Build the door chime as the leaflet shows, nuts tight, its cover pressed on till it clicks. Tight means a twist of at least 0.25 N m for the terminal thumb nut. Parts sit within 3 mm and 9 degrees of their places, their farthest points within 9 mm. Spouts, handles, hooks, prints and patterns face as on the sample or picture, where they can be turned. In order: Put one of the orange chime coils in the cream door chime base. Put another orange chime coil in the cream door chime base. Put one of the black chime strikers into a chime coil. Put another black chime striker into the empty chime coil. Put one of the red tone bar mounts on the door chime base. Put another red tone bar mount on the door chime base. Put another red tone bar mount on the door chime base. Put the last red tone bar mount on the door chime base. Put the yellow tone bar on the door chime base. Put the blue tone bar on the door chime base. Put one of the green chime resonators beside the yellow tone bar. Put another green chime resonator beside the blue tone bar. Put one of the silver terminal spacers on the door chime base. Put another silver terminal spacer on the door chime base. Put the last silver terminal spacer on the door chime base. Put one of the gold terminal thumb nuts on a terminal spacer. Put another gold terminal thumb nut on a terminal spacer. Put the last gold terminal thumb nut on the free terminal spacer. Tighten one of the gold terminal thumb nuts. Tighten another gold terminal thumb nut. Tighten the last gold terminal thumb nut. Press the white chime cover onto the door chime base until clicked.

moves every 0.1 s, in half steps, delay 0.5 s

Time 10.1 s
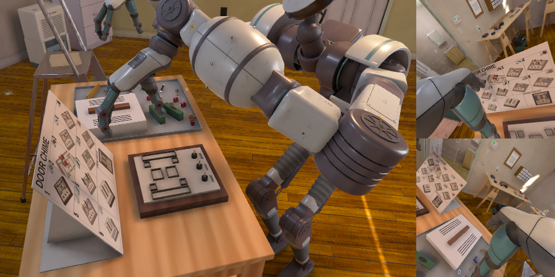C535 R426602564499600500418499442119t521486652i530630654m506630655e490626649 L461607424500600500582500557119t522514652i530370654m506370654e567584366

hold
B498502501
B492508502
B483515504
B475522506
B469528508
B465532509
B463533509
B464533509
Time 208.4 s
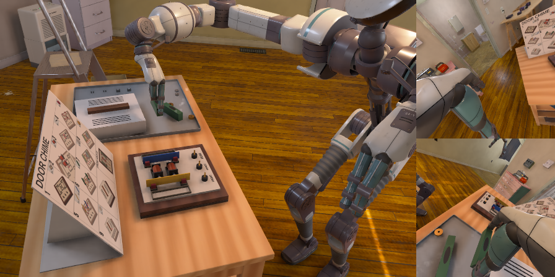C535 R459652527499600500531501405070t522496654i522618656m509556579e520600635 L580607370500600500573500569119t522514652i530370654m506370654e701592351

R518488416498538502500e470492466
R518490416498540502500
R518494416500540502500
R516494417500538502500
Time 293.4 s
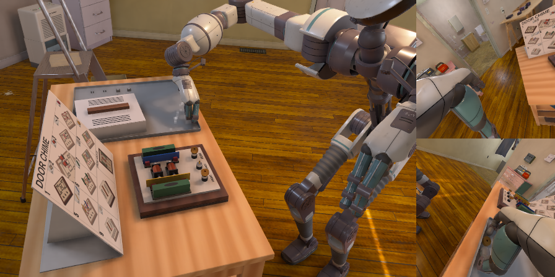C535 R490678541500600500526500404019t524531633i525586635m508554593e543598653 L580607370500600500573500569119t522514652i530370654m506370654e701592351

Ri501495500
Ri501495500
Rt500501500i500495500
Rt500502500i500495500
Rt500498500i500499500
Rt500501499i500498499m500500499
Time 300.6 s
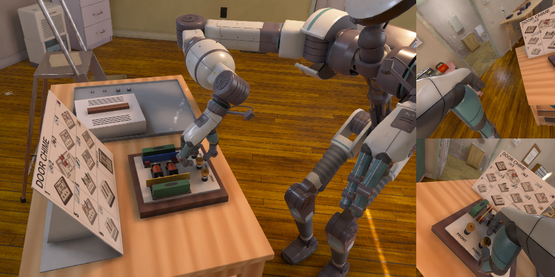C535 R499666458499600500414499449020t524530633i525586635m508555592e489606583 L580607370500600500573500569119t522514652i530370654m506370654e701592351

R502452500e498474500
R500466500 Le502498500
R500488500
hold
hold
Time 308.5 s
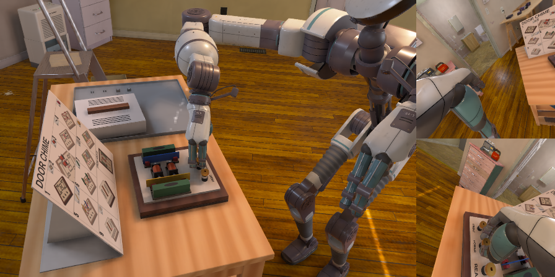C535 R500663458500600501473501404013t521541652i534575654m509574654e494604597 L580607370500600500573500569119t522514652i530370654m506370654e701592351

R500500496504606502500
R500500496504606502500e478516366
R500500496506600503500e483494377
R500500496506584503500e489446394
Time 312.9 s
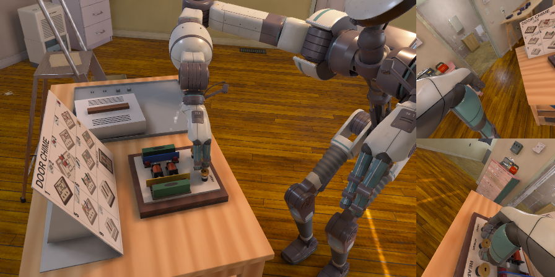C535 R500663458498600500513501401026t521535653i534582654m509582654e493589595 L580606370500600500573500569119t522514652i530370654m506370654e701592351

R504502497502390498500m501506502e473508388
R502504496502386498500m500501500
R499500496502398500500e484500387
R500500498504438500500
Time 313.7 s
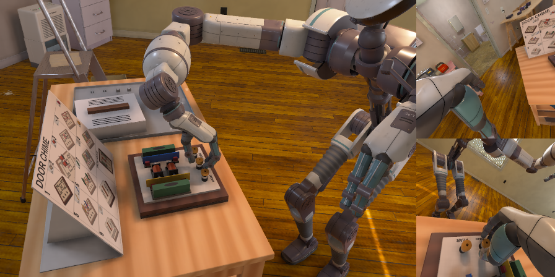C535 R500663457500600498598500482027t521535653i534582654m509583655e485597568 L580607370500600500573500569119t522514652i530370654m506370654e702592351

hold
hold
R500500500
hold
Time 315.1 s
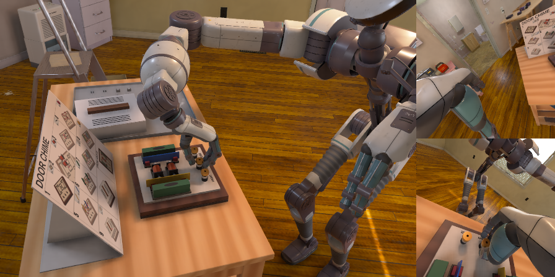C535 R500663457500600500600500509021t521538653i534580654m509578654e484596559 L580607370500600500573500569119t522514652i530370654m506370654e701592351

Rt503528490i498489496m499487494
Rt504534486i498485494m499483492
Rt503531487i498487495
R502500500t503527490i498489496m499486494
R502500500500530502500m499485494
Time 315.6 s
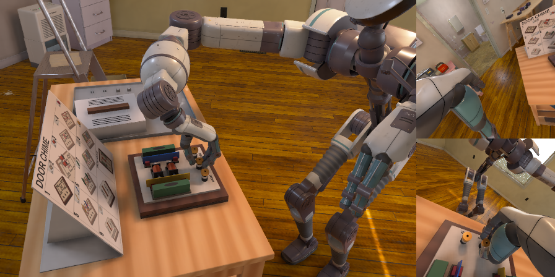C535 R500663457500600500600500509018t521538653i534577654m509576655e484596559 L580607370500600500573500569119t522514652i530370654m506370654e701592351

R502500502498572502500t502526491i498490497m499486494e509494574
R502500502498598502500t501524491i498491497m499488495
R502500502498604500500t501520493i499493498m499490496e521490607
R502502502498600500500t501519494
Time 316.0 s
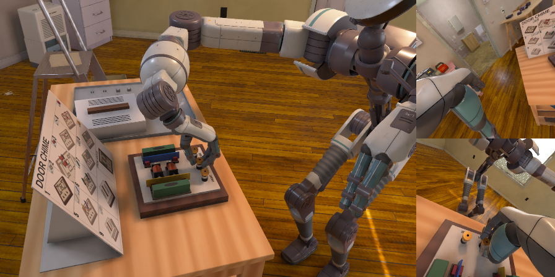C535 R499663457500600500600500509012t522542652i534575653m509575654e484597559 L580607370500600500573500569119t522514652i530370654m506370654e701592351

R502502500498594500500t501518494i499494498m500491496
R502500500498586500500t501517494e523484573
R502502500496578500500t501517495m499492497
R502502498498570502500i499495499
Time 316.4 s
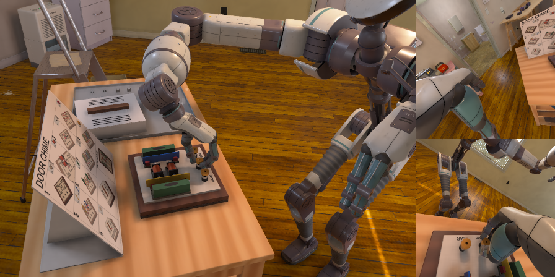C535 R499663457498600500594502467013t522542652i533575654m509574654e486596571 L580606370500600500573500569119t522514652i530370654m506370654e702591352

R502500498500566502500
R502500498500564502500t502518494i499494498m500491496
R502502498498562502500
R502502498500562502500t502516495i499496498m500492496
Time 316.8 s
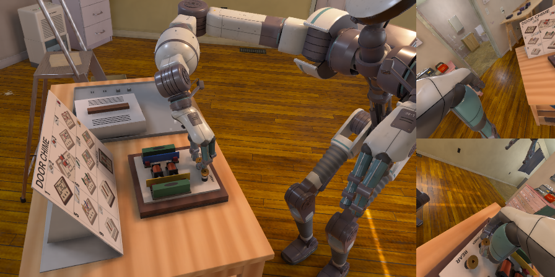C535 R499663457499600501552501415013t521541653i534575654m510574654e491593588 L580606371500600500573500569119t522514652i530370654m506370654e702591352

R502502498500564500500m499493497
R502500498500568502500t502517495m499492497
R502500498500572502500t503519494i499494499m499491496e488500468
R502502496500580502500t503520493i499493498m500490496 Le498504500
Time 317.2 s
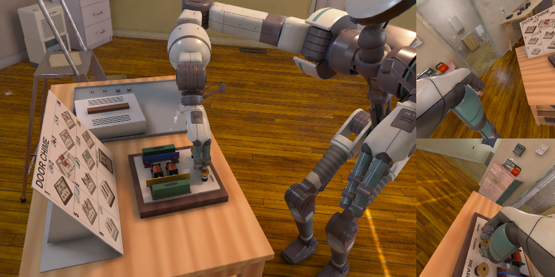C535 R500663457499600501506501400013t521541653i534575654m509574654e493590595 L580606370500600500573500569119t522514652i530370654m506370654e702592352

R500502496502586502500e473494424
R500502496502594502500t503520494
R500500496502600502500t503519494e473488378
R500500496504604502500
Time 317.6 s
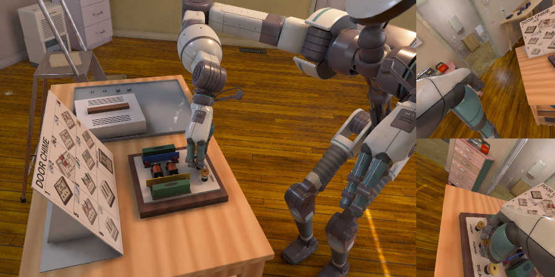C535 R500663458500600500466500406013t521541653i534575653m509574654e493591595 L580606370500600500573500569119t522514652i530370654m506370654e702592351

R499502496504606500500t503518494i498494498e480498367
R501502494504606500500e490462368
R501500494506604501500t503517495i498495499e504416368 Le502500498
R499500496506582503500i499494498e513414393
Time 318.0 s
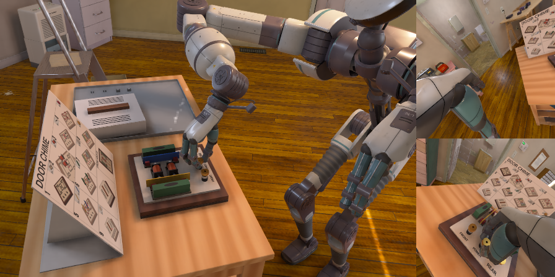C535 R501663457500600500414500449013t521542652i534575653m509575654e489591581 L580607371500600500573500569119t522514652i530370654m506370654e701593351

R498500498506542503500
R498500498504512500500
hold
Rt503516495m500490496
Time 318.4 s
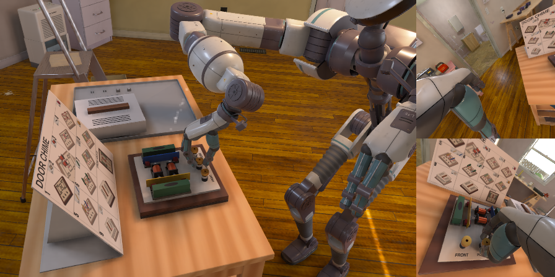C535 R501663457501600498403502522013t521542653i533575653m509575654e485588556 L580607371500600500573500569119t522514652i530370654m506370654e701592351

Rt501508498i499497499m500495498
Rt500501500i500501500m499500500
Rt500499500m500501500
Ri500501500
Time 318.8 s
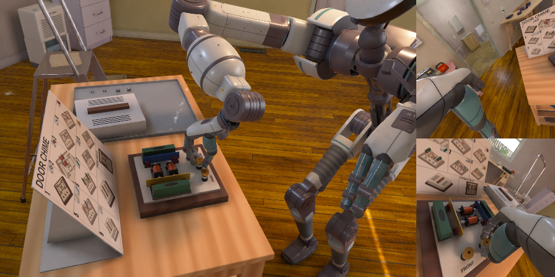C535 R501663457500600500417500556013t521542653i534575654m509575654e486577543 L580607370500600500573500569119t522514652i530370654m506370654e701592351

Rt500499500i500501500m501501500
Ri500501500m500501500
Rt501496500i500504500m500504500
hold
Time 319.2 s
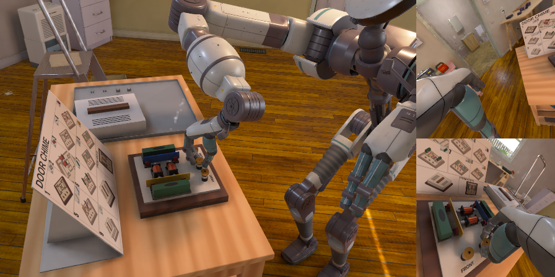C535 R501663456500600500417500556016t520540653i534576654m508576655e486577543 L580606370500600500573500569119t522514652i530370654m506370654e701592351

R500500500i500502500m500504499
hold
Rt500499500m500501500
Ri500501500
R500500500500476500500i500501501e500490520
R500500502500430498500e501486561
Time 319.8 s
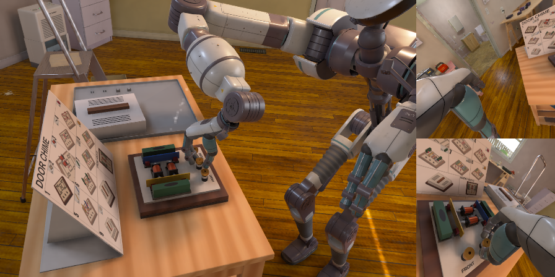C535 R500663456500600500417500556023t521536653i534580654m509580655e486577543 L580607370500600500573500569119t522514652i530370654m506370654e701592351

R500500504498396500500e504486599
R501500506498384500500
R501498504498384500500e513502637
R502498502498388500500
R500498500498394500500e522520630
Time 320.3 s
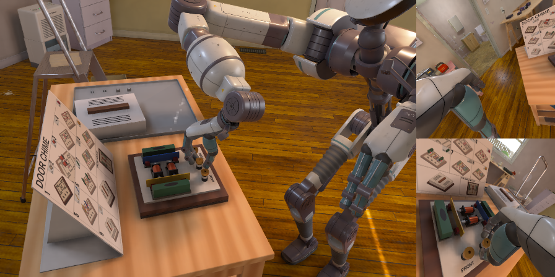C535 R501663456500600501414500551026t521535653i534581654m509582655e486576544 L580607370500600500573500569119t522514652i530370654m506370654e701592351

R500500502496406498500
R498498504496414498500e525510588
R498500504496422498500
R498498500498432498500
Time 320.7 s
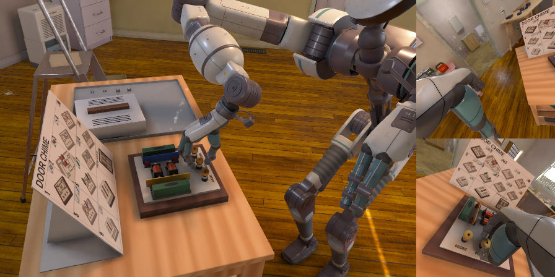C535 R500663457500600502403500475026t521535653i534581655m509582655e488575566 L580606371500600500573500569119t522514652i530370654m506370654e701592351

R498498500498440498500e509494523
R498500500498442498500
R498500500498444498500
R498502500498444498500e496534503
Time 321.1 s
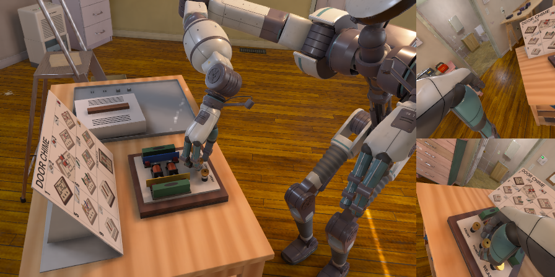C535 R501663457498600502442501419026t521535653i534581655m509582655e492578587 L580607370500600500573500569119t522514652i530370654m506370654e702592351

R498500500498444498500i500501500e492560501
R498500500498444498500e488566497
R498500500500442498500
R500500500500434500500
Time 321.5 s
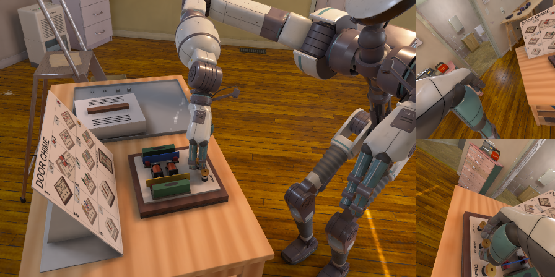C535 R500663457498600501484500401026t521535653i534581655m509582655e494577593 L580606370500600500573500569119t522514652i530370654m506370654e701592351

R504502500500426500500
R504502499502418498500m501504501
R502504496504406499500m501506502e473518410
R502504496504394499500m502507502e473512394
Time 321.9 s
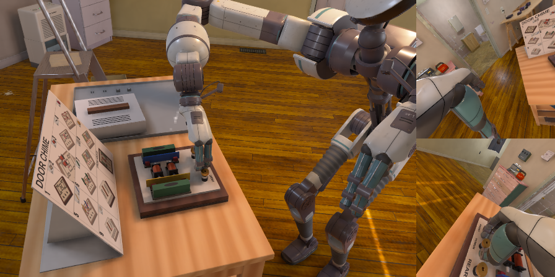C535 R500663457498600500524500403026t521535653i534581655m509581654e493586593 L580607370500600500573500569119t522514652i530370654m506370654e702592351

R500500496502386500500m501502500e476506382
R499498496502390500500e482496381
R500500498504430500500m499498499
R500500498504472500500m499499500
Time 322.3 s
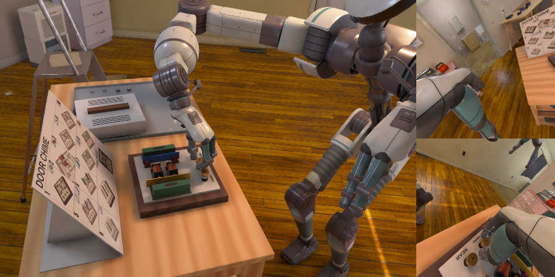C535 R499663458498600498569500428024t521535653i534582655m508577653e490592585 L580606371500600500573500569119t522514652i530370654m506370654e702591352

hold
hold
hold
hold
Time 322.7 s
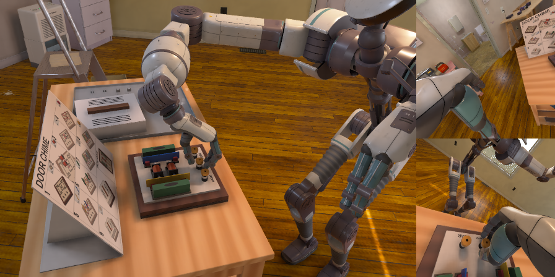C535 R500663457500600497600500497027t521535653i534582655m510583654e485594563 L580607370500600500573500569119t522514652i530370654m506370654e701592351

Rt500502500i500496500m500497500
Rt500504500i500495500m500495500
Ri500495500m500495500
Rt500504500i500496500m500495500
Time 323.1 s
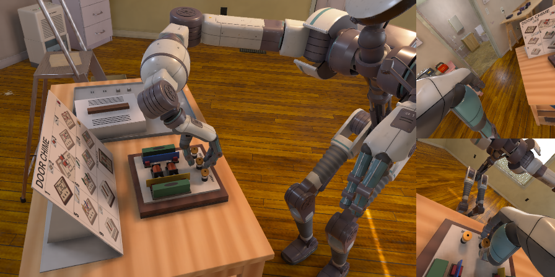C535 R500663457500600498600500510026t521535653i534582655m509582654e485594559 L580606371500600500573500569119t522514652i530370654m506370654e701592351

Rt500503500i500497500
Rt501511497i499494498m500495498
Rt503524491i498488495m499489494
R500500500t503527490i498487495m499488494
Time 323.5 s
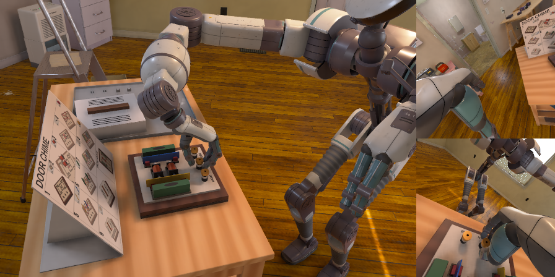C535 R500663457500600499600501510022t521537653i534579655m509579654e485594559 L580607370500600500573500569119t522514652i530370654m506370654e701592351

Rt503523492i498489496m499490495
Rt503524492i498487496m500489496
R502498500502524500500t503523492
R502496502502566502500t502522492i498488496m500490496e507500561
R501496504502594502500t502520493i497490496m499492496e514492598
